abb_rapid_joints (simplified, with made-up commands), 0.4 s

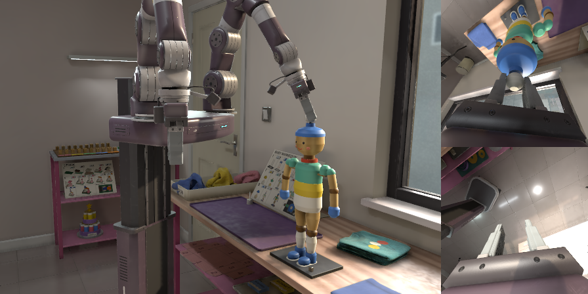R joints 40 15 15 119 1 30 97, 305 -394 447, 0 0 -100, 68 -73 0, 45. L joints -7 7 7 131 -42 17 67, 418 187 512, 38 15 -91, -37 93 0, 35. Torso joints 991. Base. Camera 856 -1091 606, -52 84 -15, 85 53 1
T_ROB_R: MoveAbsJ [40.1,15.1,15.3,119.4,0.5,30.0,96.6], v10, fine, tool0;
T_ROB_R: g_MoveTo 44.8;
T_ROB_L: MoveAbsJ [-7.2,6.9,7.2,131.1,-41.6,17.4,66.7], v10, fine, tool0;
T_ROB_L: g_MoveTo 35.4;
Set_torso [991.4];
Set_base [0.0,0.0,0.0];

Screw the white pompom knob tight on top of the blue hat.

T_ROB_L: MoveAbsJ [-1.3,11.2,-2.4,138.0,-11.6,9.4,15.3], v100, fine, tool0;
T_ROB_L: g_MoveTo 25.4;
Set_base [0.1,-0.1,0.0];
